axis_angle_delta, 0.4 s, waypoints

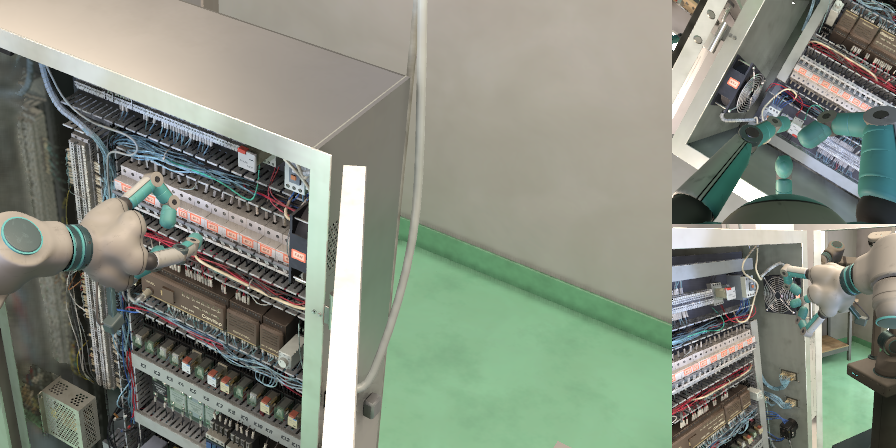R 581 23 1484, 89 -27 -36, 27 96 -5, 19, tips 0 0 179, 25 15 132, -24 14 132. Camera -378 -787 2428, 69 42 -59, 54 -84 4

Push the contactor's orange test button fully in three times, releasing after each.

position: 5.5 -0.6 2.8; rotation: -0.18 -0.97 -0.17 21.7; gripper: 1.8; thumb: 0.0 0.0 0.0; index: 0.0 0.0 0.0; middle: 0.0 0.0 0.0
